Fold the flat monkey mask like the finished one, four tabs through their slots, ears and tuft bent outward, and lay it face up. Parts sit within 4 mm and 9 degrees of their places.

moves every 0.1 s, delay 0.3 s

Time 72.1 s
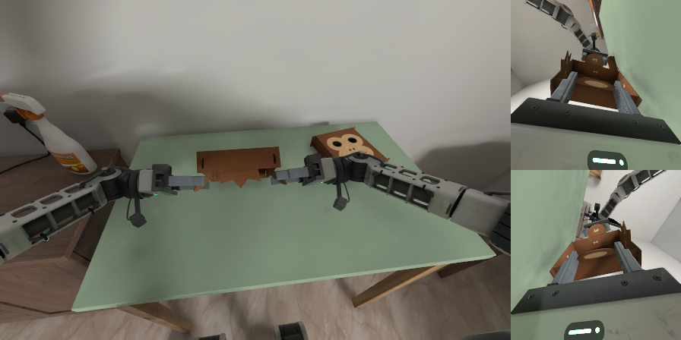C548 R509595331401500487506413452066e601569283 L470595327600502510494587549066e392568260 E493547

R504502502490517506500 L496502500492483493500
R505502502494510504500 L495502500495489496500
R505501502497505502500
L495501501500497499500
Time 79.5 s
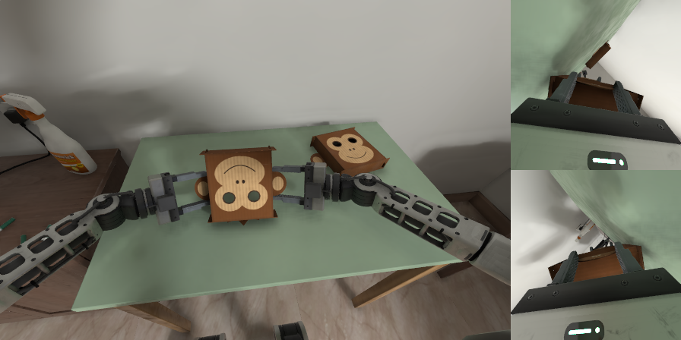C547 R510605336406521525504583444066e605577267 L468605332586520546491416554066e392578242 E493547

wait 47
R500501502497500500500 L500501503497500501500
R500501504492501499500 L500501505493499501500
R499502507484503496500 L499502508484497501500
R499503510478505492500 L499504509477495502500
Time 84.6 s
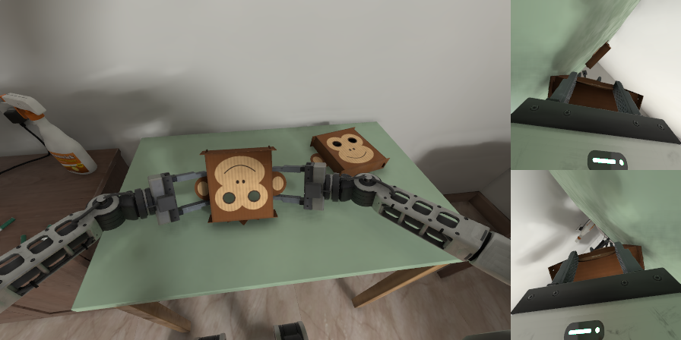C547 R510605337406522525504582444066e605577267 L468605332586521546491416554066e391578242 E493547

R499505510475506489500 L499506510475493505500
R499507508476507487500 L500507508475493508500
R499509506477507486500 L500507507475493510500
R499509505478507484500e493474529 L500508505476493512500e501468532
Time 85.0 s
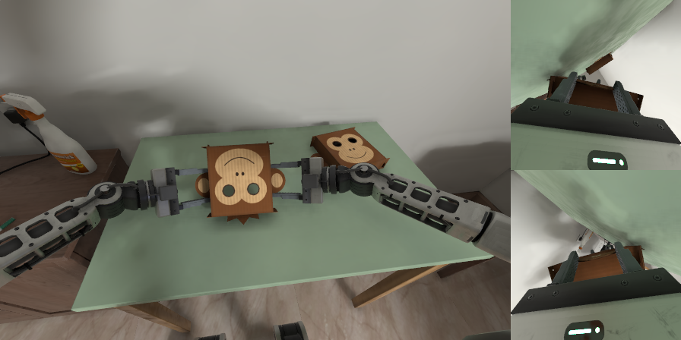C548 R510607340409535524506566425066e606571274 L468607335583534544489433573066e389572248 E493547

R499510504479506482500e488478528 L500509504477493514500
R499510503481505481500e483482528 L501510504478494517500
R498509502484505479500e479484527 L502509503480495519500
R498508500487504477500e475486527 L502508502483496522500
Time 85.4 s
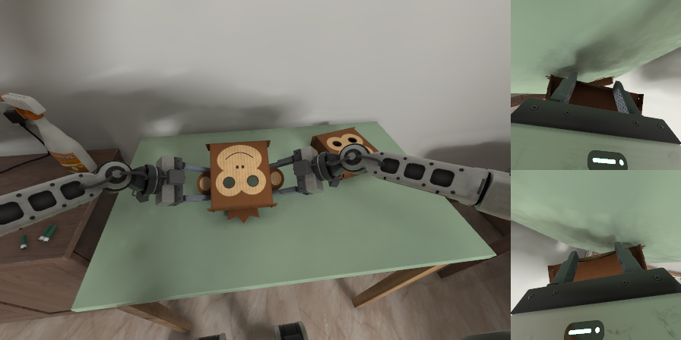C548 R510610343422560519507537407066e606558286 L467610338571560537486461591066e386558261 E493547

R497506499490503476500 L502507500486496524500
R497506499493503476500 L503506500488497523500
R496503500496502481500 L503503500492498518500
R496501500498501488500 L503501500496499511500
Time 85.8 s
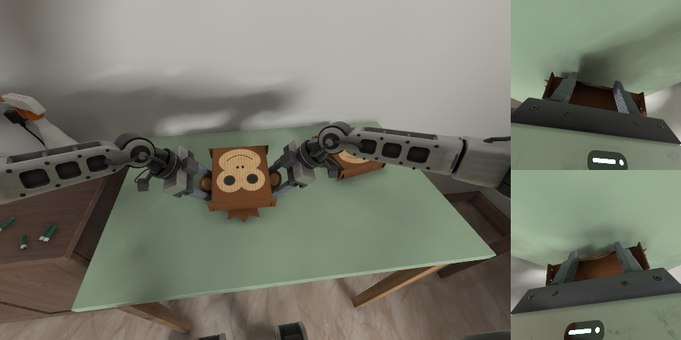C548 R510614344447584509506515401066e598551297 L467613339547586522485483597066e392548275 E493547

L503501500499500505500
hold
hold
L503500499
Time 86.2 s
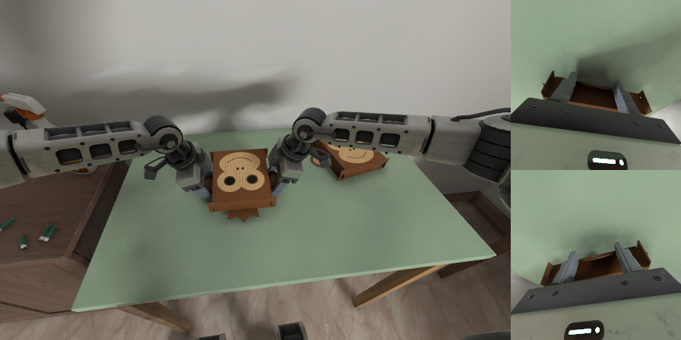C548 R510615344470595506506509401066e588547305 L466615339524596514485489598066e402542284 E493547

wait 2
R498502499 L503501499
R499504499 L502503499
R499507499498500500500 L502506499499500499500
R498508499497500500500 L502509500497500499500
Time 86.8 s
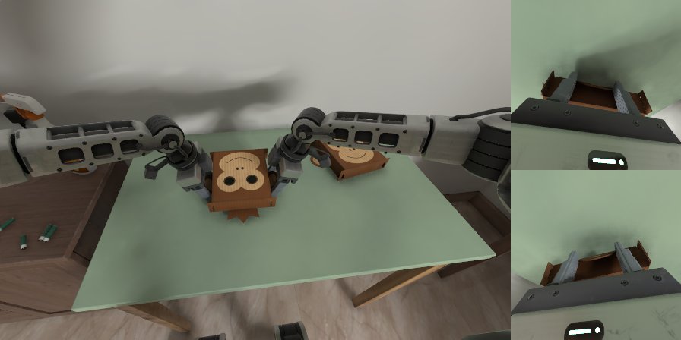C548 R510615344470595506506509401066e587547305 L466615339524596514485489598066e402542285 E493547

R498509499495500500500 L501509500496500500500
R498508499495500500500 L501508500495500499500
R499507499496500500500 L501506500
R499504499498500499516 L501504500498500499500
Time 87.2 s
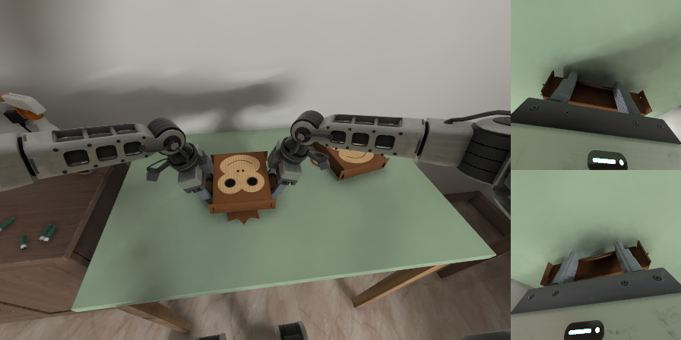C548 R510618344470595504506506400066e586548305 L467618339524596512485492599066e403543285 E493547

R499502499 L501502500499500500500
R499501500499500500500
hold
R500500500500500501500
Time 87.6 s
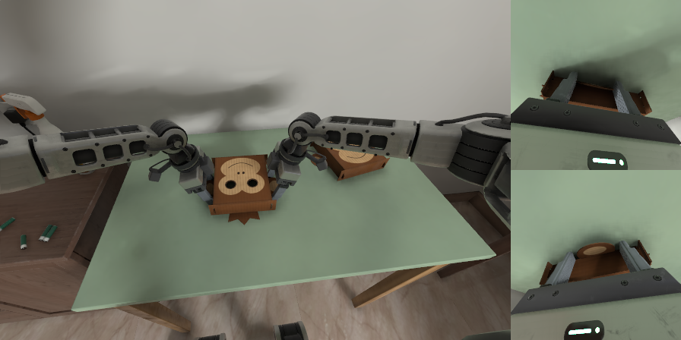C548 R510620344471596499506501400082e584549306 L467620339525596507485497599066e405545286 E493547

R500496500500498503500
R502491500499496506500
R507480500499496507500
R509469501499498507500
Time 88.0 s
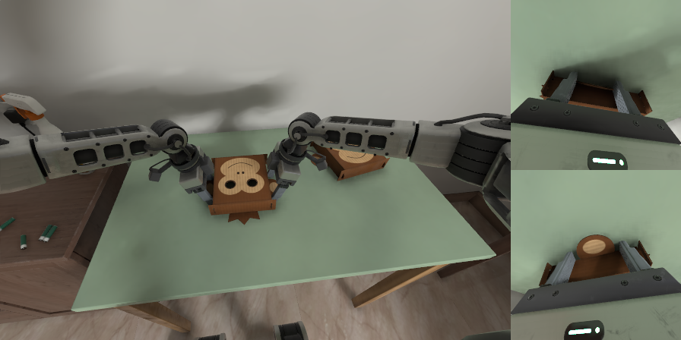C548 R510620344470595499507501400082e584549306 L467620339525597507485497599066e405545286 E493547

R497465500499500511500
R482469498498500514500
R468481497498500514500
R460492496499500512500
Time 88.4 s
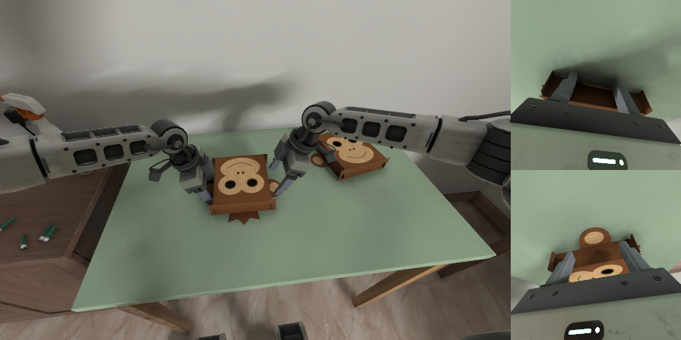C548 R512610344461592496511500401082e589548304 L467620339525597507485497599066e405545286 E493547

R458503496499500510500
R463510496499500508500
R476512498
R489510499500500502500
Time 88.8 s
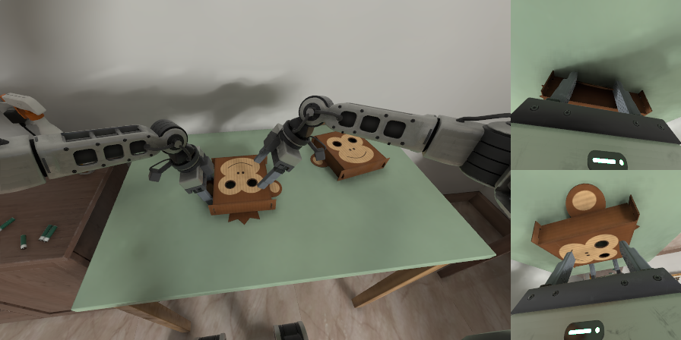C548 R498603343444582494511500401082e588549304 L467620339525597507485497599066e405545286 E493547

R497505500
hold
L501500501
hold
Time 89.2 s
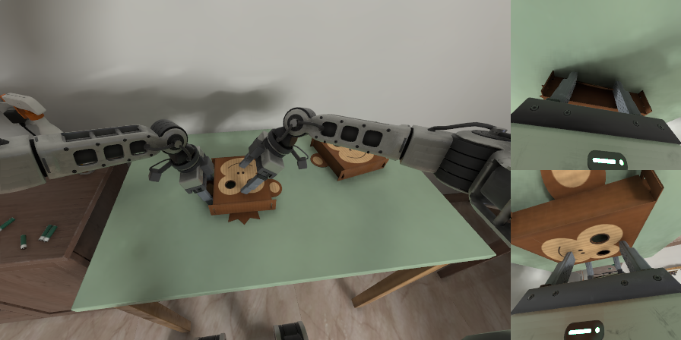C548 R490608342439579493511500401082e582554305 L467620339525597506485498599066e405545286 E493547

L501500501501501500516
hold
R499501500
hold
L499500500500500499500
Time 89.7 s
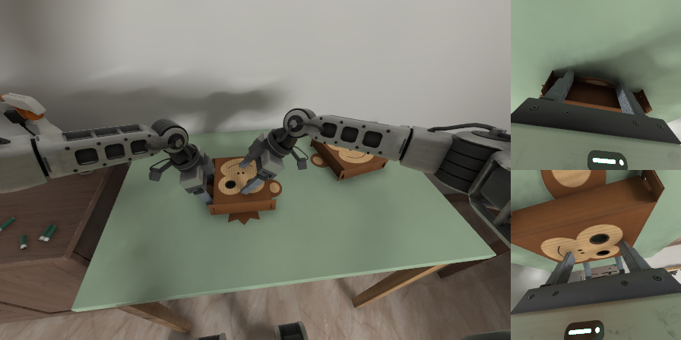C548 R490608342439579493511500401082e582554305 L467620339525597506485497599082e405545286 E493547

R501499500 L500498500499502495500
R502497500 L499495499498504491500
R507492500500500501500 L496488498499503490500
R514487498500500503500 L493480497500501491500
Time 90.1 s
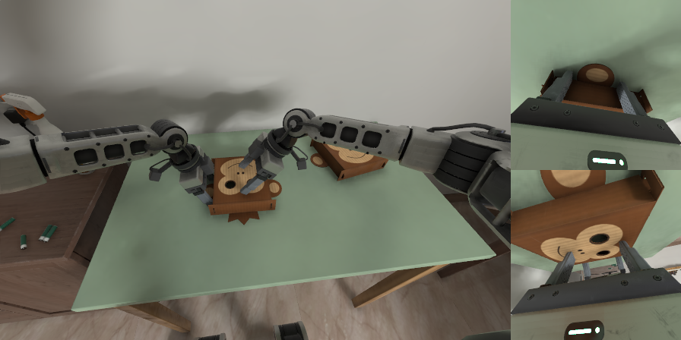C548 R489608342439579493511500401082e582554305 L467620339526596506486497599082e405545286 E493547

R527481497500500505500 L490469495501500487500
R538478495499500507500 L487462492502500482500
R544479495499500507500 L484463490502500480500
R545482495499500507500 L485467489502500480500
